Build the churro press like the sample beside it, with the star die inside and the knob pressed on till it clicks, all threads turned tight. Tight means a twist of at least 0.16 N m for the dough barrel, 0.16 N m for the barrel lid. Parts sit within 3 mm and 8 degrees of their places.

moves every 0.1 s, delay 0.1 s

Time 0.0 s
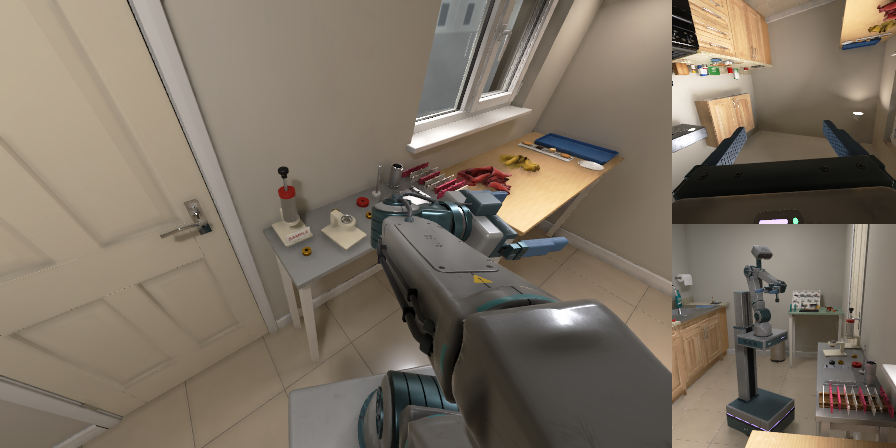C542 R580564323598507518482501598110e525531229

hold
B500500497
B500500490
B500500480
B500500468
R501500500 B500500458
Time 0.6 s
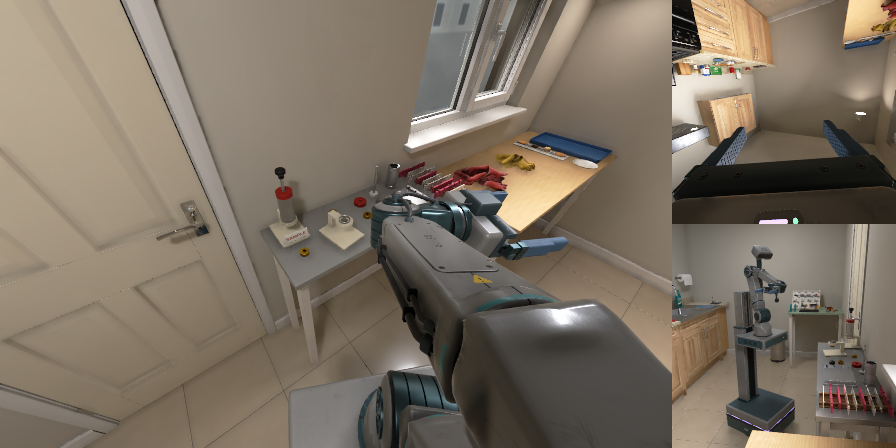C542 R579564323598507518482501598110e525531230

B500500449
B500500441
B500500434
B500500427
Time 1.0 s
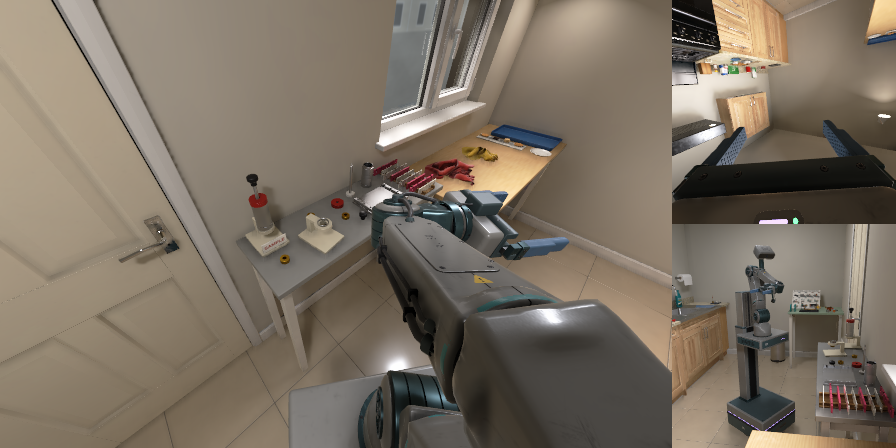C542 R580564323598507518482501598110e525531229

B500500422
B500500417
B500500414
B500500412
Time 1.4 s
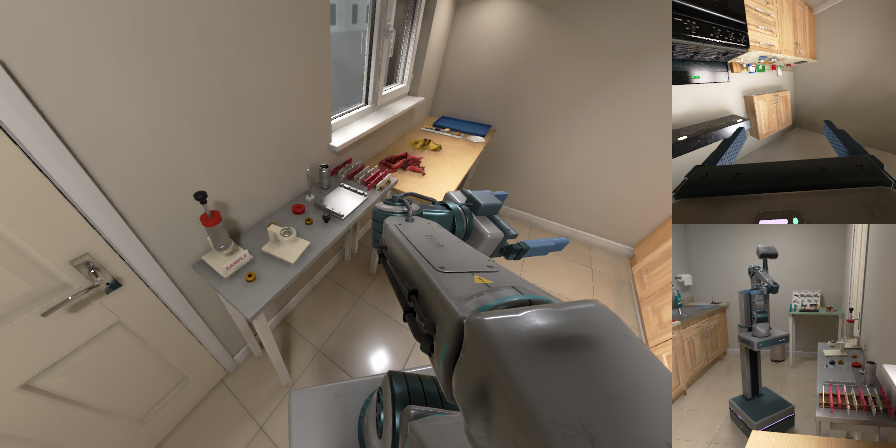C542 R580564323598507518482501598110e525531229

R501500499 B500500412
B500500414
B500500416
B500500420
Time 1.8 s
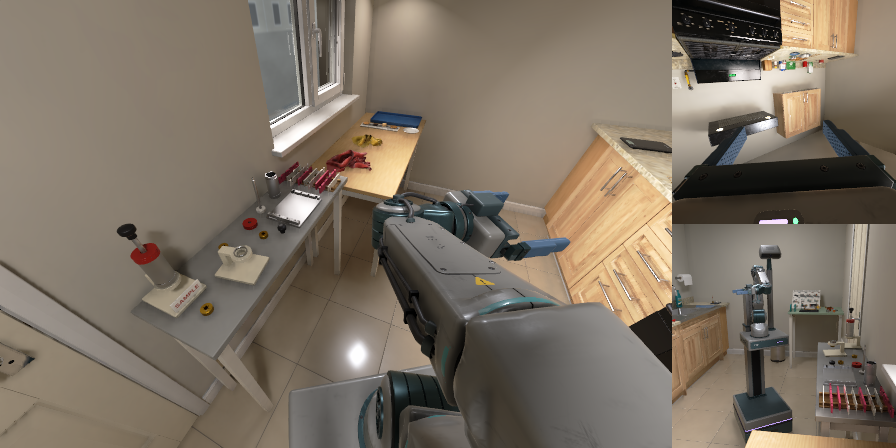C542 R580564323598507518482500598110e525531229

B500500424
B500500430
R499500501 B500500438
B500500446
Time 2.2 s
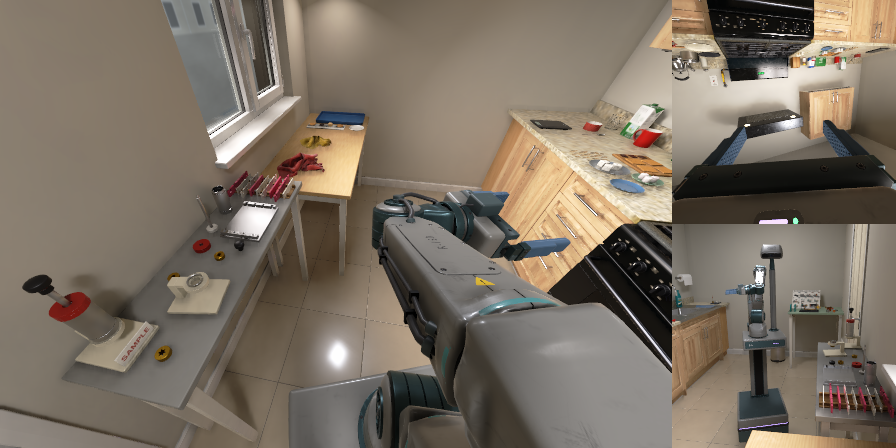C542 R580564323598507518482501598110e525531229

B500500456
B500500465
B500500475
B500500485
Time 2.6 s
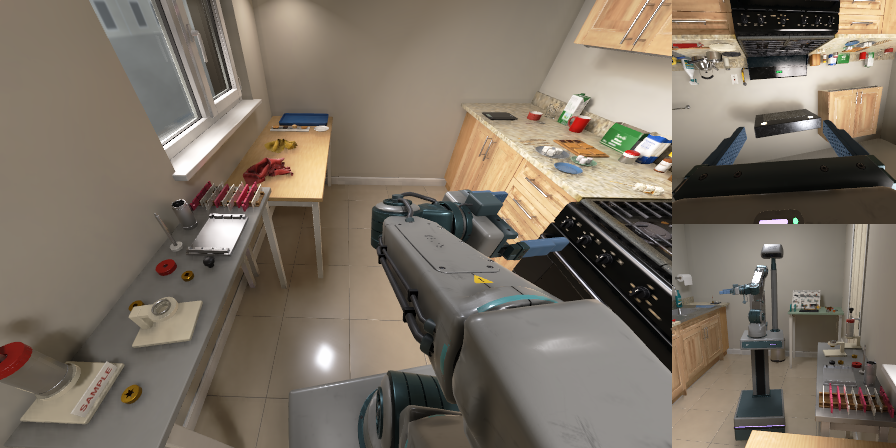C542 R580564323598507518482501598110e525531229

B501500495
B506500500
B513500501
B522500501
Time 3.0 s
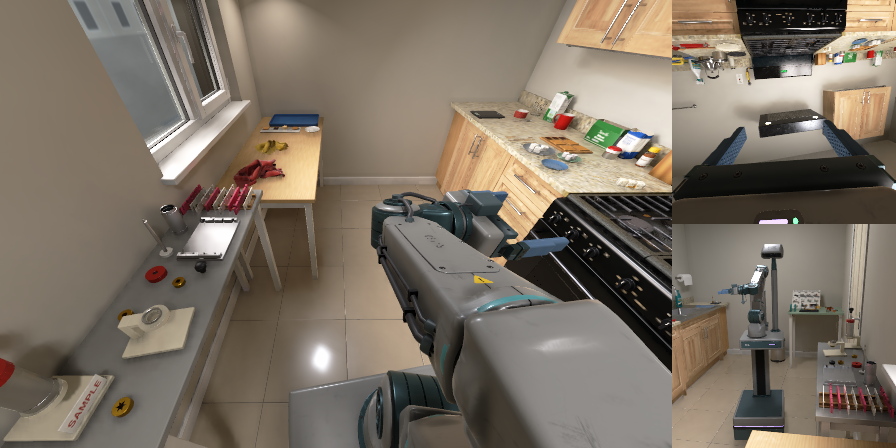C542 R580564323598507518482500598110e525531231

B530500500
B538500500
B544500500
B551500500
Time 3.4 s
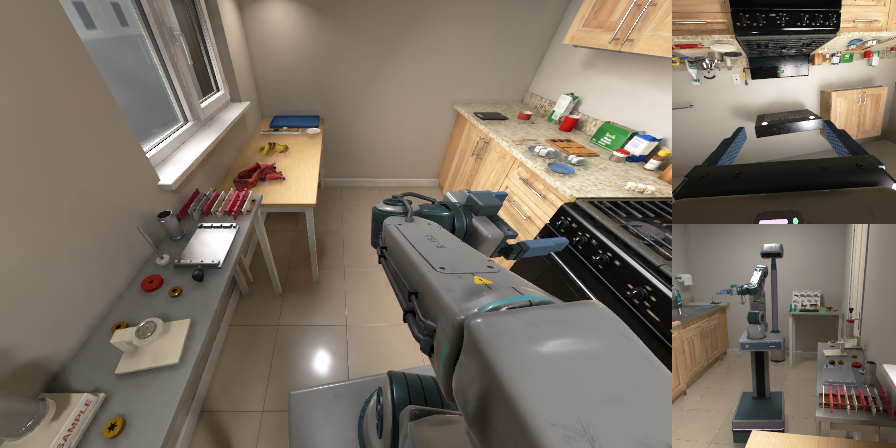C542 R580564323598507518482500598110e525531230

B557500500
R499500501 B563500499
B567500499
B570500499
